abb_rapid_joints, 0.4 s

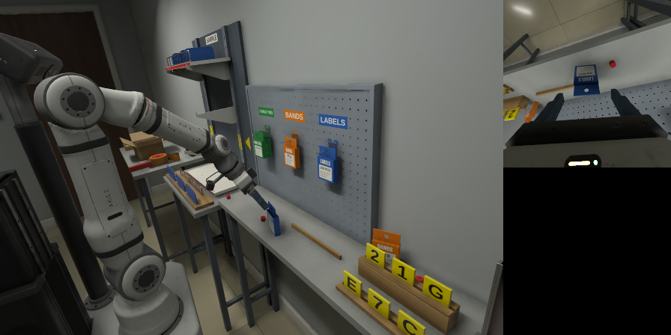R joints -25 -7 134 -30 31 54, 447 121 134, 49 -5 -87, 9 100 0, 90. Torso joints 330. Base. Camera 170 -624 543, 32 88 -35, 92 -38 -13
MoveAbsJ [-25.3,-6.9,133.9,-29.9,30.5,53.5], vmax, fine, tool0;
g_MoveTo 89.9;
Set_torso [329.8];
Set_base [0.0,0.0,0.0];

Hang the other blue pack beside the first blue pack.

MoveAbsJ [-25.0,-6.2,134.8,-30.9,29.2,54.5], vmax, fine, tool0;
Set_base [0.1,0.0,0.0];
